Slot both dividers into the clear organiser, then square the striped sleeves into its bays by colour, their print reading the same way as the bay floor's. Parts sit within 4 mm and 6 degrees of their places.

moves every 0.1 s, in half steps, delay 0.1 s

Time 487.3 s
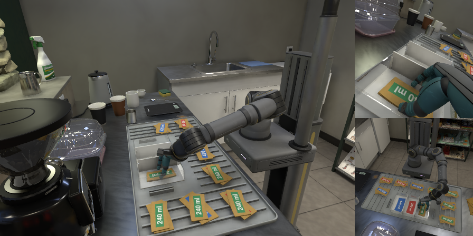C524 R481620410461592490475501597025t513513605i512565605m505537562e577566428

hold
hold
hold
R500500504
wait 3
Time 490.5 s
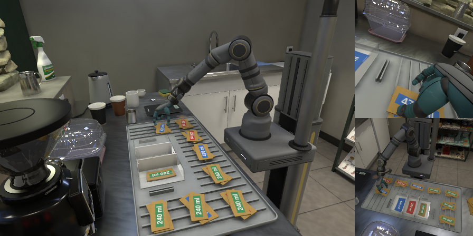C524 R477614497497591459400501508031t512509605i513570605m505537562e563527490

R498512524
hold
hold
hold
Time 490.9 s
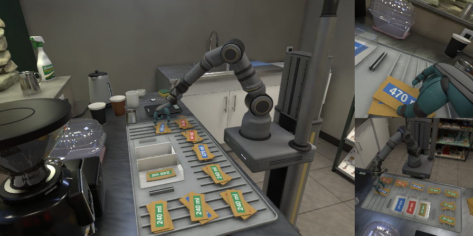C524 R477617503501591459400501499031t512509605i513570605m505537562e557530492

hold
hold
R498500499
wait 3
R501508498502502501500
R502516497
R503518495
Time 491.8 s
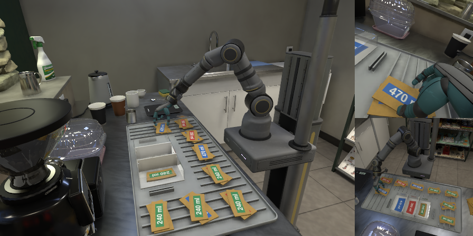C524 R477617503501591459400501500031t512509605i513570605m505537562e557530492

R501516498500502500500
R500510500
Rt500501500i500499500
R500504500498500499500t500506500i500495500
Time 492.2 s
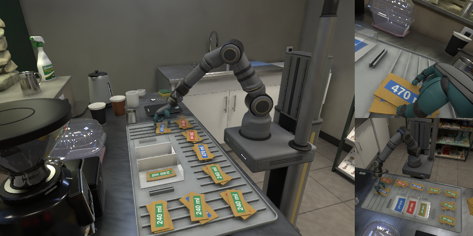C524 R477620502500591459400500501032t513509605i513570605m505537562e557531492

R498504499494500499500t500510499i500491499m500500497
R498504499491500500500t500511499i501490499
R500504500491500500500t500510499i501490499
R500504500491500500500m500500497
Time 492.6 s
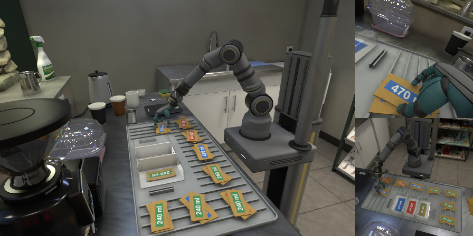C524 R477620502500590457400500501028t513512605i513567605m505537560e556531493

R500504500491500500500
R500504500491500500500m500500497
R500502500491498500500
R498498499m500500498
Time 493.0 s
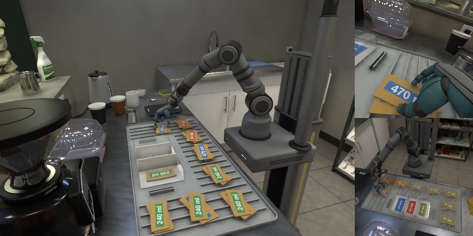C524 R477620502500588452400500501028t513512605i513567605m505537557e555532494

R499492497
R498484499m500500498
R500476500
R500480500
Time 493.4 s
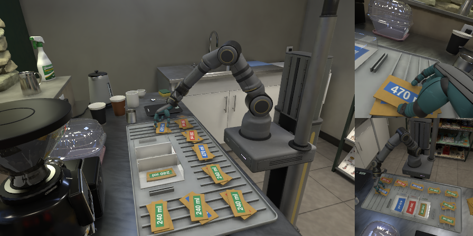C524 R477619502500587450400501501028t513512605i513567605m505537555e555532494

R500488500m500501498
hold
hold
R496488486503484504500
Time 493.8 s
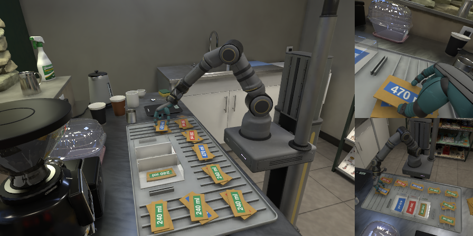C524 R477616502500587450400501501028t513512605i513567605m505538553e556531494

R493476471505466507500
R492464457508448511500
R490460448509438512500
R490456444511434513500
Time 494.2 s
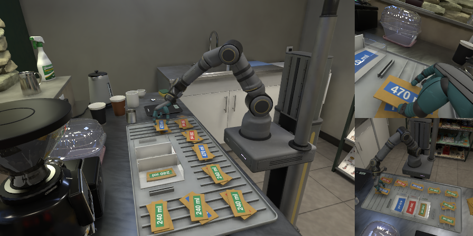C524 R476613498505588453401497485028t513512605i513567605m505538552e556531494

R489456441511432513500
R490458440511430513500
R490464437509430512500
R490470432508430514500
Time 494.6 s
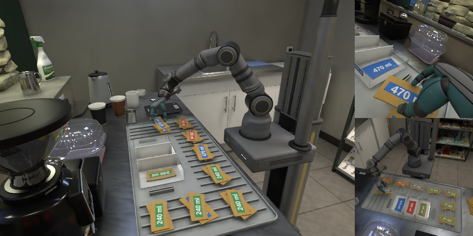C524 R475606489515592463415492447028t513512605i513567605m505538552e553533493

R491476431510432515500
R492482429510432515500
R491486426510430515500
R491490426511430513500e458538472
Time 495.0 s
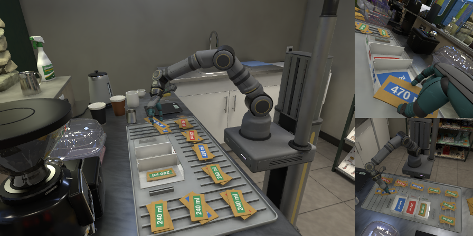C524 R473601477520595476445491417028t513512605i513567605m505538552e548537491

R491494426511432513500
R491498426511432513500
R493500427508434514500
R493500434508438511500
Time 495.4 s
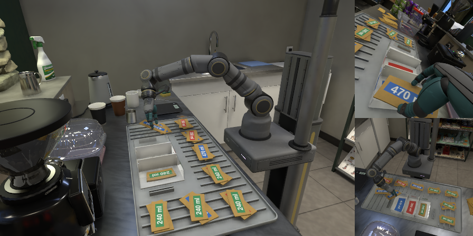C524 R472600465519598491483494402028t513512605i513567605m505538552e541544486

R494498441508446511500
R496500454507458508500
R498500467503470506500
R499500481503482504500
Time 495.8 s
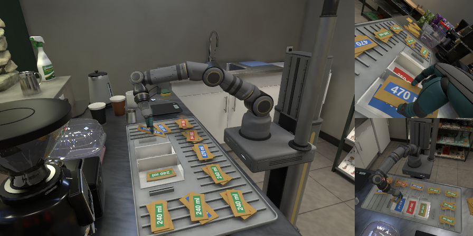C524 R471600455513599501517499402028t513512605i513567605m505538552e535552482

hold
hold
hold
hold
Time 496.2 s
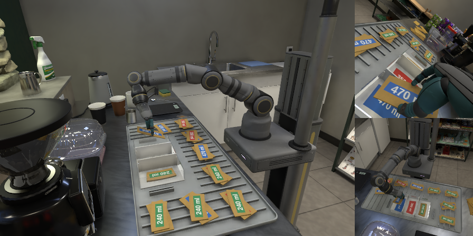C524 R470600452512599504525501403028t513512605i513567605m505538552e533555481

R505526503
R510554506
R509576505
R504582505
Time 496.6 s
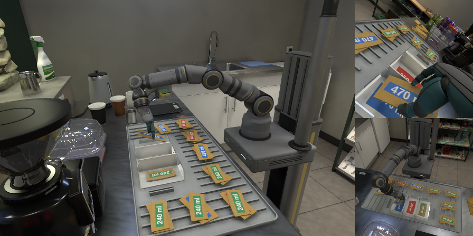C524 R471606453512599503525500403028t513512605i513567605m505538552e534554480

R497576501
R494564499
R494544499
R496526500
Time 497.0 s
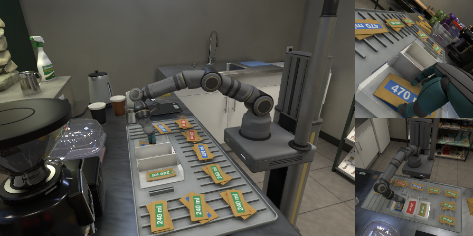C524 R471618453512599504525500403028t513512605i513567605m505538552e533556480

R497512501
Ri500491499
R500500500499500502500t500508499i500493499m500499502
R502500501499500506500t500503500i500498500m500500505
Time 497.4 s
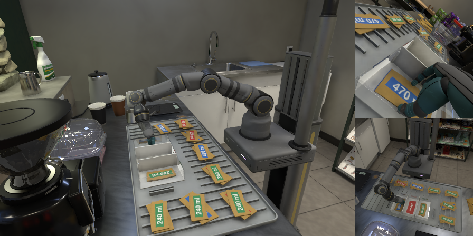C524 R470621453512599503525500403028t513512605i513567605m505538552e532558480

Rt500499500i500501500m500498507
Rm500499507
Ri500501500m500500505
hold
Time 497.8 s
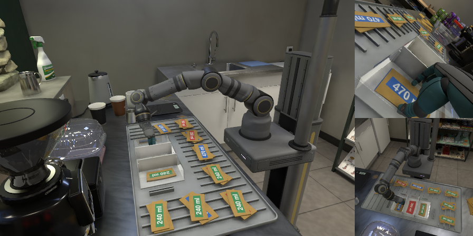C524 R471621453509600503525501403028t513511605i513567605m505536560e533556480

Ri500502500
Rm500500501
R500488500
R500472500
R499452502498504499500
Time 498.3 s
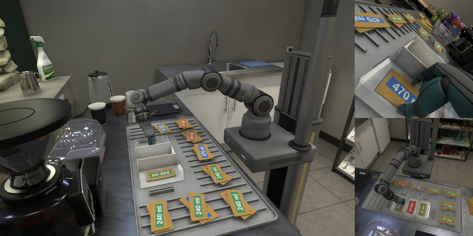C524 R471620453509600503525501403029t513511605i513568605m505537562e533556480

R503436504499512497500
R508432518497528496500e528454507
R520436541495544493500i500499500e547432515
R533450567492558489500
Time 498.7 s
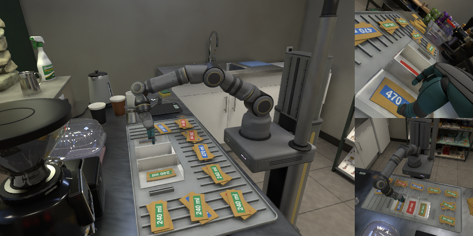C524 R471610454511599501515499401030t513511605i513569605m505537562e535552481

R542468584491566488500
R546484593491568488500
R550496595491570488500
R549504596492570486500
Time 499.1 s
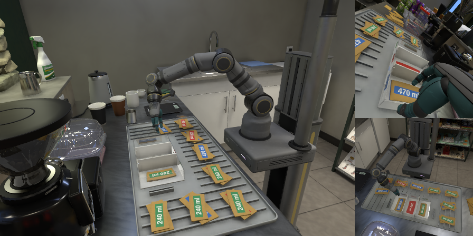C524 R479605468515598491477494403029t513511605i513568605m505537562e546538486

R550510595492570486500
R550516595492568486500
R551520593491568488500
R549524592491568488500
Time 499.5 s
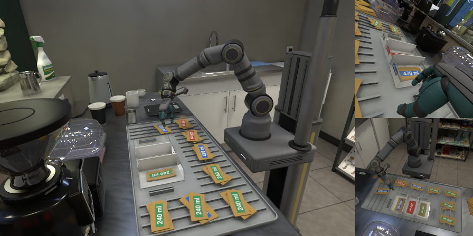C524 R487607484516596478439493421029t513511605i513568605m505537562e557530491

R549526592493570487500
R549530592493570487500
R548530589492568486500
R546530586492564489500
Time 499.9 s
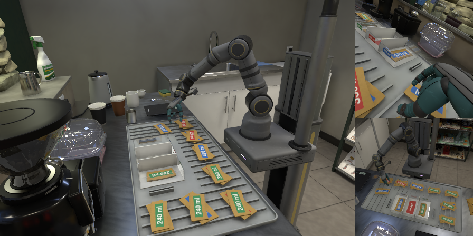C524 R496611499512594467412495453029t513511605i513568605m505537562e566526494

R542526576492558489500
R535522564494548490500
R526518547495538493500
R517512530498524495500
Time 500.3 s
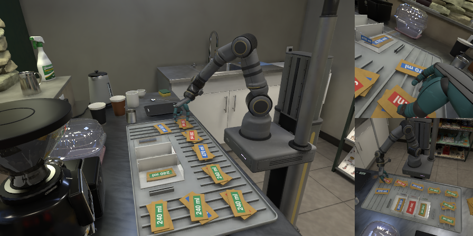C524 R503616511505592460401499485029t513511605i513568605m505537562e570525496

R509506517
hold
R499500502500502500500
hold
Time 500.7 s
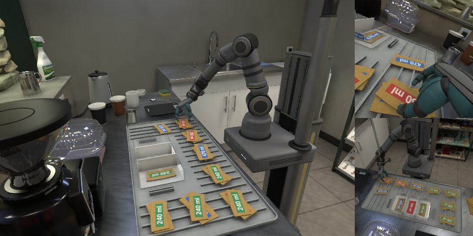C524 R504617514503591459400500493029t513511605i513568605m505537562e571525496

hold
R497508498
R496518500501498498500
R496522500
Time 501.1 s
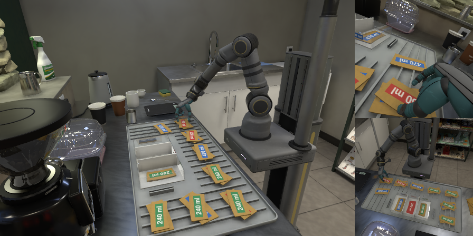C524 R504617514503591459400500493029t513511605i513568605m505537562e571525496

R497518501
R498510499
Rt500502500i500498500
R500504500497500501500t499504500i500496500
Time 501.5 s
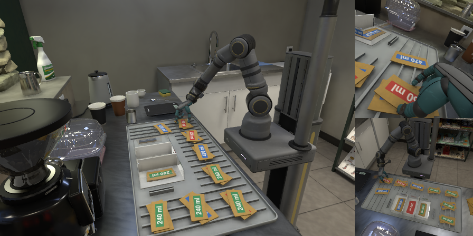C524 R504620514504591460400501492029t513511605i513568605m505537562e568526497

R500504500496500500500t500508499i501492499m500500497
R500504500493500501500t500509499i501491499
R498504499491500500500t500511499i501490499
R498504499491500500500m500500497
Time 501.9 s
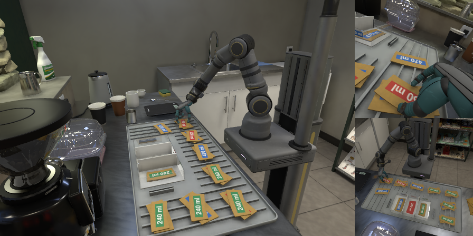C524 R504620514504590457400500492025t514513604i513565605m505537560e568526497

R498504499489500499500
R498504499491500500500m500500497
R498504499492500498500m500500497
R498500499494500499500
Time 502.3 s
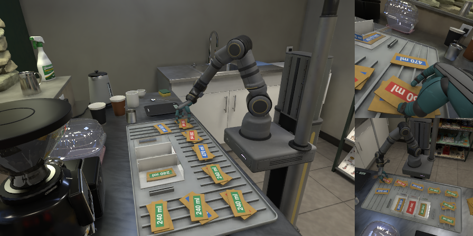C524 R504620514504588452400500493025t514513605i513564605m505537557e566527498

R499494497
R499484497m500500498
R500476500t500506499i500494499
R500480500t500504500i500497500m500501499
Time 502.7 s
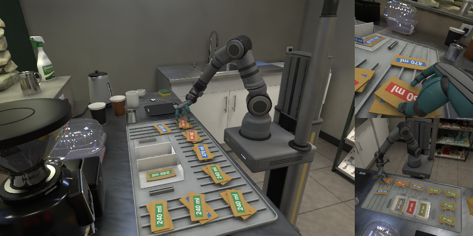C524 R504618514504587450400501493025t513513605i513565605m505537554e565527498

R500488500m500500501
Rm500500502
Rt500503499m500500503
hold
hold
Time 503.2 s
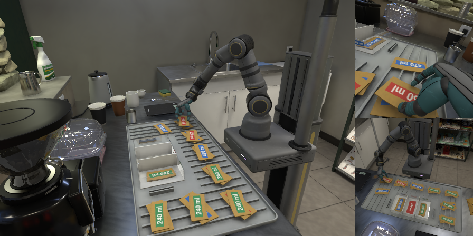C524 R504616514504587450400501493025t513514605i513565606m505537555e567526498

R494492483500510500500
R486484460501520498500
R479474431503532499500
R472468411504542497500
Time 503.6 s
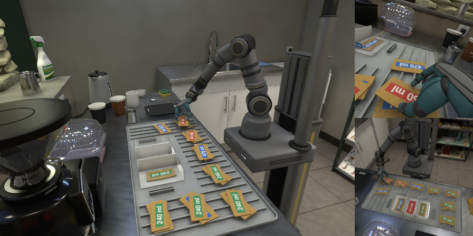C524 R503615512502587450400501497025t513513604i513565606m505537557e570525496

R467462392504552497500t500505499i500495499
R465460384504558497500m500500499
R472466399503550499500t500507499i500493499
R478474425503540499500t500508499m500500498
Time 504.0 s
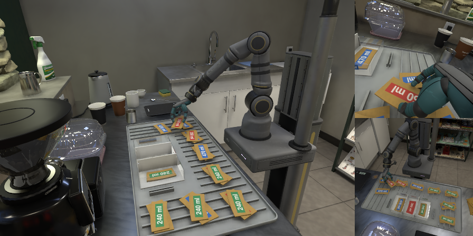C524 R497610495491588453403503525026t513513604i513565605m505537557e586522492

R481482444502530501500t500509499i501492499m500500498
R482486451502526501500i501491499m500500498
R482486451499524502500m500500498
R480486450499524502500
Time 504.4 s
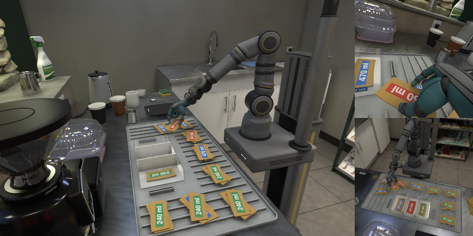C524 R494606483482589458410503544025t513514604i513565605m505537554e592522489

R481490448500522500500t500506499i500494499
R484496447500522500500t500505500i500495500m500500501
R484500447501522498500t500506499i500494499
R485502450501524498500t500507499i500493499
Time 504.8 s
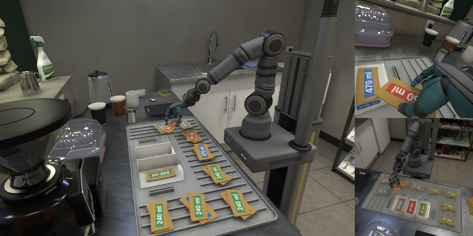C524 R490604475475589461417502556025t513513604i513565605m505537553e592522479

R484502447501526498500t500505499i500495499
R476500424501536498500
R467500396502548497500t500507499i501494499e498580349
R461504374502556497500t500508499i501493499
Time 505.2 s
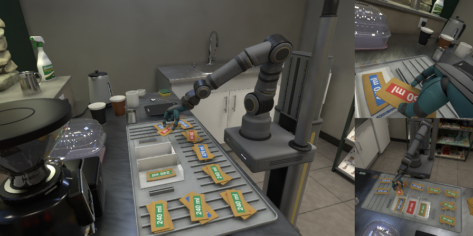C524 R487604465470589466427502569026t513513604i512565605m505538554e592527463

R459508369502560497500t500509499i501492499m500500499
R463508378502554497500i501491499
R469506393502548497500
R475504417501538498500
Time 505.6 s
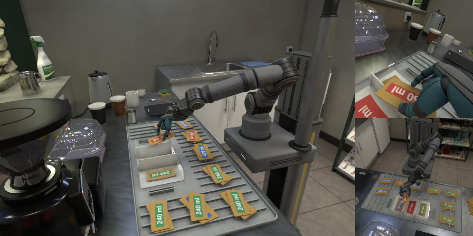C524 R480604444462590479454501589026t513513604i513565605m505538553e588546438

R480502438501528498500
R487500463500518500500
R494500483500508500500
Rt500508499i500493499
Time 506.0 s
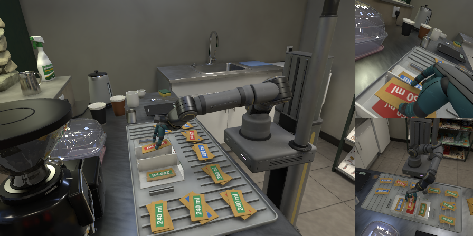C524 R476605432460591488472501596026t513513604i513565605m505537553e581557431

Rt500505500i500496500
Rt500504500i500497500m500500501
R499498502m500500502
Rm500500503
hold
